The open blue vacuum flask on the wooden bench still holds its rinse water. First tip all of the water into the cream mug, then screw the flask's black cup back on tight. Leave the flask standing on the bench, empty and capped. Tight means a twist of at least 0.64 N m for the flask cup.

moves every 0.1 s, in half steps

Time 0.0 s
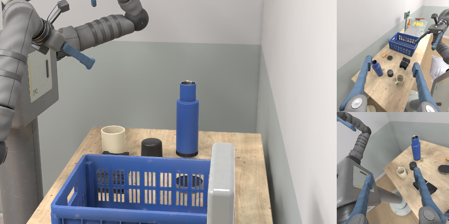C519 R434591645535553577579527445124e392631561 L458560718540548422408519465124e470592809

hold
L509506501499502502500
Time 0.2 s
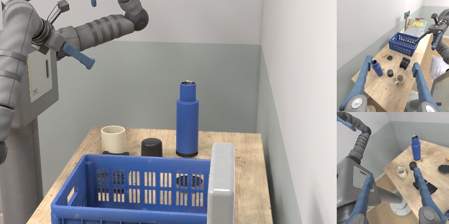C519 R434591645535553577579527445124e392631561 L458560718539548422408519465124e470592809

L520516502497506501500
L542532502495512504500
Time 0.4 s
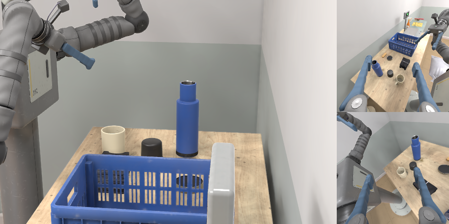C519 R434591645535553577579527445124e392631561 L460562718538547420407518467124e470594809

L563548504494520505500
L581562505491526506500
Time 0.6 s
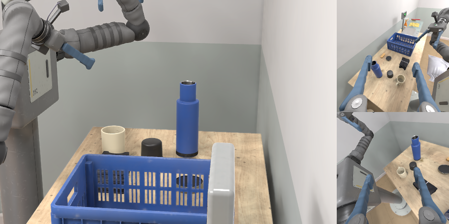C519 R434591645535553577579527445124e392631561 L465566718532546417405516473124e471602811

L595574507490530508500e493648510
L602582507490530508500e485644504
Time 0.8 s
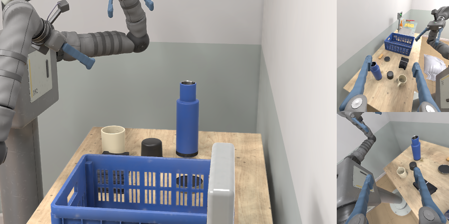C519 R434591645535553577579527445124e392631561 L473572719523544413403513481124e470614812

L606586505490532508500
L604588504490532508500
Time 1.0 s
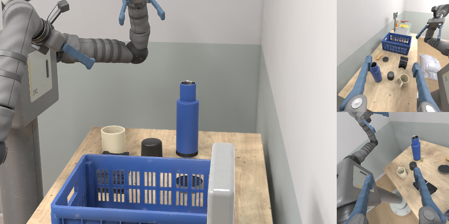C519 R434591645535553577579527445124e392631561 L482580719513542410401510490124e469626812

L603588503487532508500
L600590503487530508500
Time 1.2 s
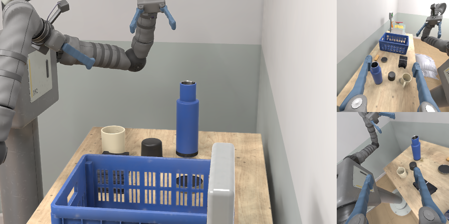C519 R434591645535553577579527445124e392631561 L491587720503538408400508500124e467634812

L599592500488530506500e492556480
L597594501490532508500e499540473
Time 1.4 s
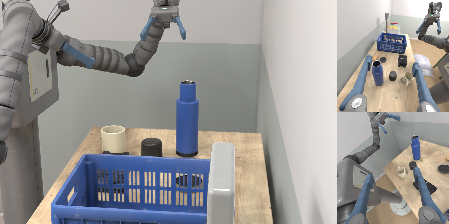C519 R434591645535553577579527445124e392631561 L500595720494535407401506509124e466640810

L594596497490532508500
L591598495490532508500
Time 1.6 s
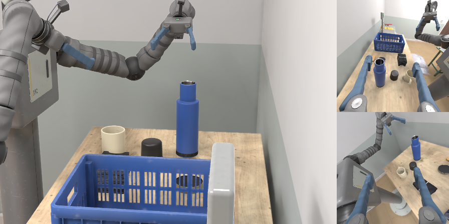C519 R434591645535553577579527445124e392631561 L508603720483532407402503519124e467642807

L588602492490530508500
L583606489488530506500
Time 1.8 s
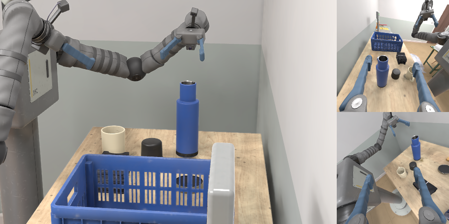C519 R434591645535553577579527445124e392631561 L515612719473528408404502528124e468642804

L578610486488530506500
L567612480488530506500
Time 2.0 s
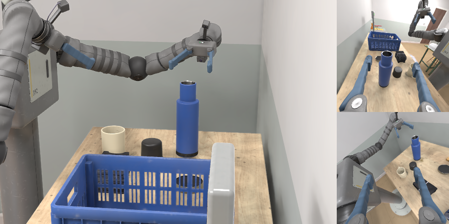C519 R434591645535553577579527445124e392631561 L522621718464524410407501537124e471641800

L556612475491530506500
L539610471492526504500
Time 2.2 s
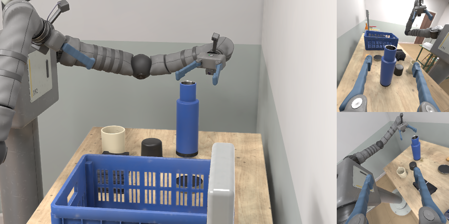C519 R434591645535553577579527445124e392631561 L526631716455520413411500546124e475637793

L525604467495518504500
L511592466496510502500
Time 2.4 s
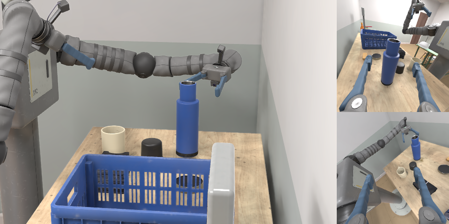C519 R434591645535553577579527445124e392631561 L528640713450517415414500551124e478633785

L502572470
L496550478501502498500
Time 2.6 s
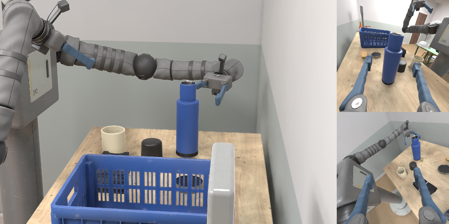C519 R434591645535553577579527445124e392631561 L528646710449516416414500552124e479634781

L496526488
hold
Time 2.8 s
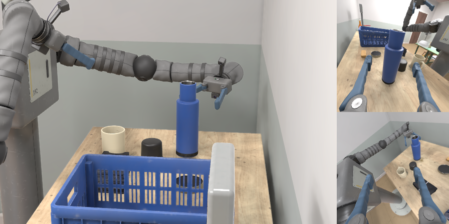C519 R434591645535553577579527445124e392631561 L527648709449517416415500552124e479635780

hold
hold
L494502488500500500481
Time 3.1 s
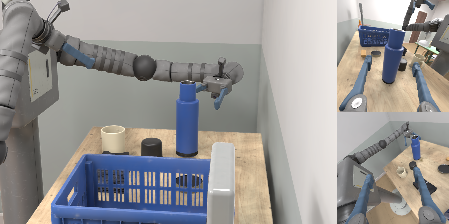C519 R434591645535553577579527445124e392631561 L527648709449517416415500552124e479635780

L484504474
L470508452
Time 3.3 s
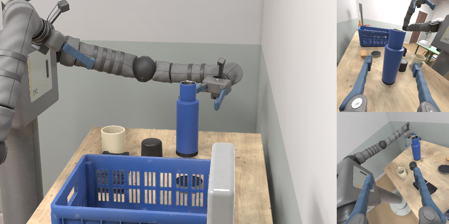C519 R434591645535553577579527445124e392631561 L526648707449517416415500552124e478637780

L458512437e477564501
L454512432e476566493
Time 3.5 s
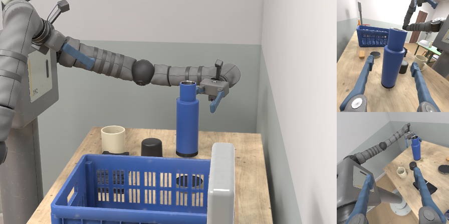C519 R434591645535553577579527445124e392631561 L523649702449518416415500552105e477641780

L458512434
L466510447
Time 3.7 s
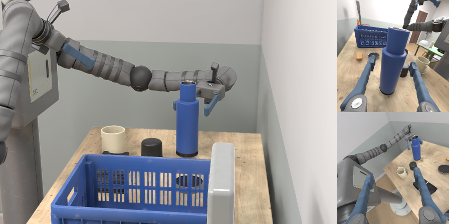C519 R434591645535553577579527445124e392631561 L519650697449518416415500552105e475647779

L475508459
L485504475
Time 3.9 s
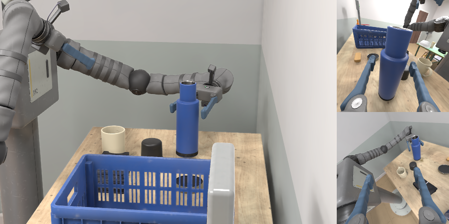C519 R434591645535553577579527445124e392631561 L517651693449518416415500552105e474649778

hold
hold
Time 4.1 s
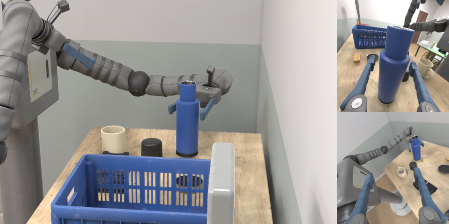C519 R434591645535553577579527445124e392631561 L516651691449517416415500552105e473650778

L500500500500500500460
L500500500500500500460
L500500500500500500460
hold
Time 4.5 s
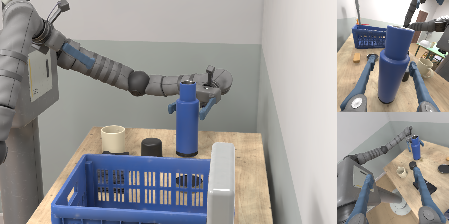C519 R434591645535553577579527445124e392631561 L516651691449517416415500552105e473650778

hold
L500502500500500500460
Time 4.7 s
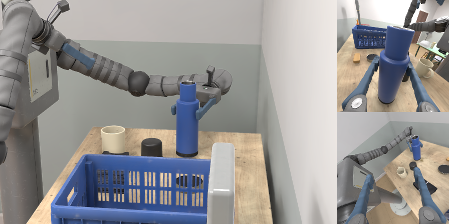C519 R434591645535553577579527445124e392631561 L516651691449517416415500552071e473650778

L500502500500500500460
L500502500500500500490
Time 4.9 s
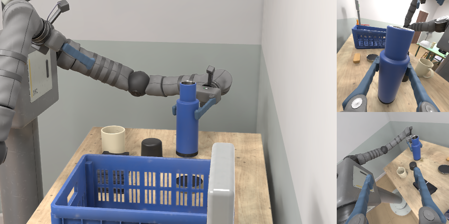C519 R434591645535553577579527445124e392631561 L516651691449517416415500552071e473650778

L500502500500500500490
L500502500500500500490
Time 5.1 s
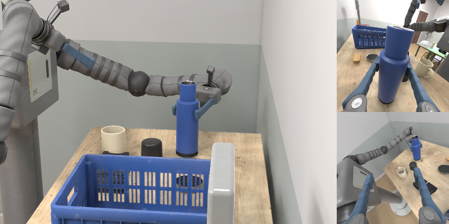C519 R434591645535553577579527445124e392631561 L516651691449517416415500552071e473650778

hold
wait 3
L496488502
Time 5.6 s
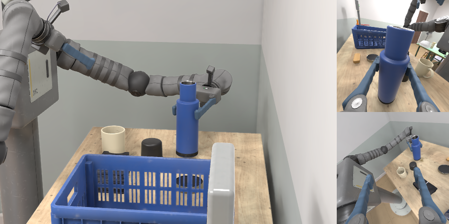C519 R434591645535553577579527445124e392631561 L516651691449517416415500552071e473650778

L488472506
L468456519
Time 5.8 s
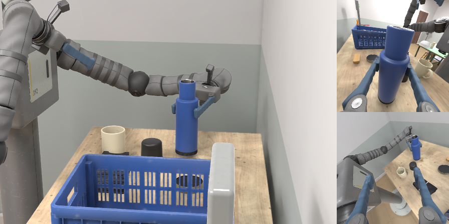C519 R434591645535553577579527445124e392631561 L515649692449518416415500552071e473651779

L446450533502502501500
L418456548508504506500
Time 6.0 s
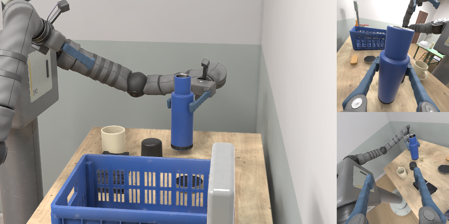C519 R434591645535553577579527445124e392631561 L510645695449518416415499552071e471652783

L400466557515506510500e460536572
L386478560523508513500e456536571
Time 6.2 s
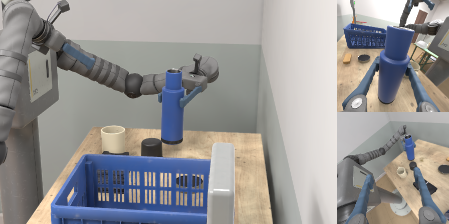C519 R434591645535553577579527445124e392631561 L502642699447521418415494553071e468656789

L380488558524510514500
L378498557525510517500
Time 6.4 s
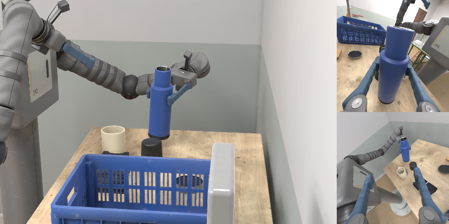C519 R434591645535553577579527445124e392631561 L491641704444525421417486554071e464659795

L375504555526510518500
L374512552528510519500
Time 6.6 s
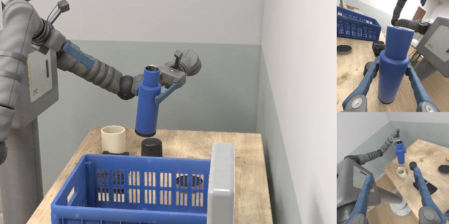C519 R434591645535553577579527445124e392631561 L481642709441528424419478554071e460661801

L373518546531512522500e455520551
L374524542533512523500e456522543
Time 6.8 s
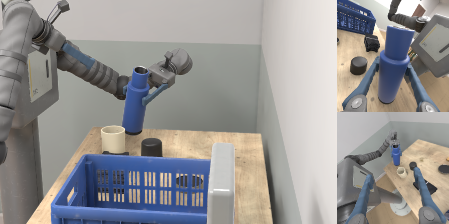C519 R434591645535553577579527445124e392631561 L470644712437530428422468554071e455663806

L376528536535512524500e459520535
L383530529536510525500e464518528
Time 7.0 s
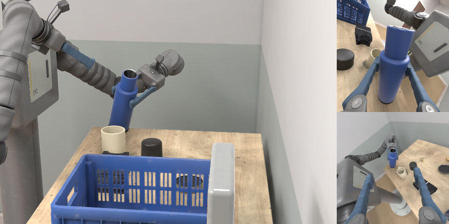C519 R434591645535553577579527445124e392631561 L459646715433533433426458553071e451665809

L392532520538510526500
L407532511538508526500
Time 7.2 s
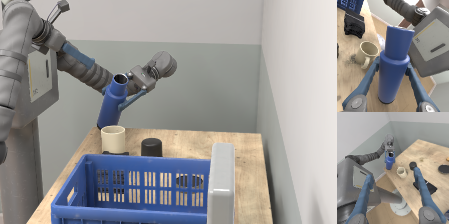C519 R434591645535553577579527445124e392631561 L450649717429535439431446549071e448666811

L420532503539506524500
L437530496539504524500
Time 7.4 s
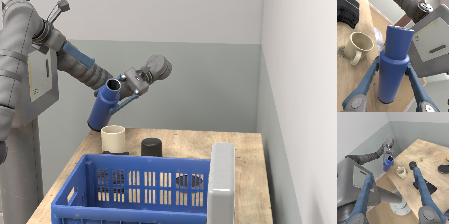C519 R434591645535553577579527445124e392631561 L444652717426536444436436544071e447667812

L452526492540502523500
L469522488537500521500
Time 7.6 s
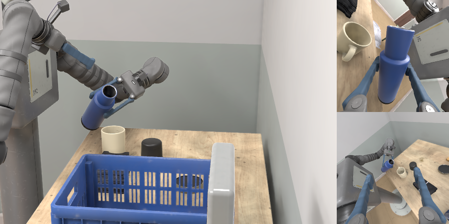C519 R434591645535553577579527445124e392631561 L440654716423537448442427536071e447668811

L482516488534500518500
L494510488527500514500
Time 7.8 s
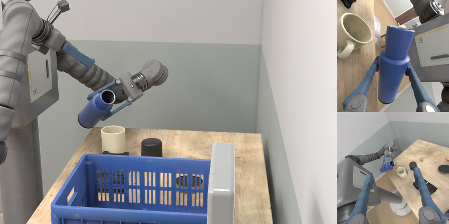C519 R434591645535553577579527445124e392631561 L438655715421537452445421529071e448668809

L498506492520500509500
hold
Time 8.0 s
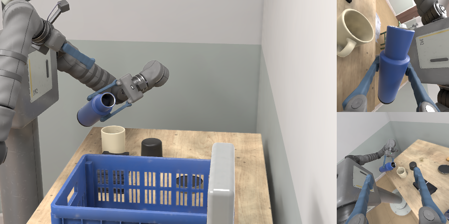C519 R434591645535553577579527445124e392631561 L438656714420538454447419525071e449668808

hold
L501500498
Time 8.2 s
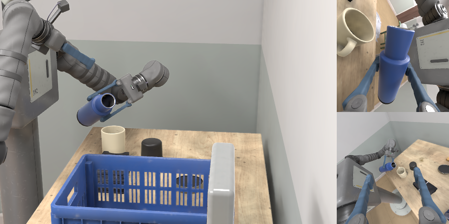C519 R434591645535553577579527445124e392631561 L438656714420538454448418524071e450668807

L501498498502500501500
hold
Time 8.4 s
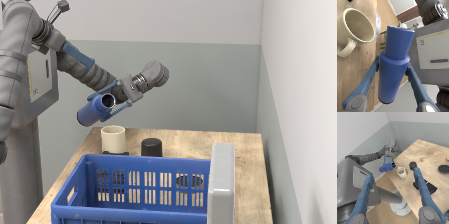C519 R434591645535553577579527445124e392631561 L438656714420538454448418524071e450668807

hold
L500502500507500505500
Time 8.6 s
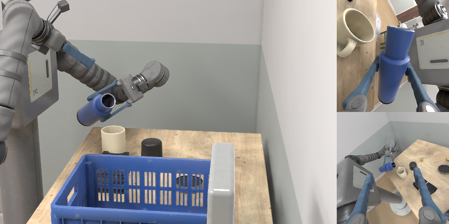C519 R434591645535553577579527445124e392631561 L438656714420538454448418524071e450668807

L500506500513500506500
L500510500521500512500e506502487
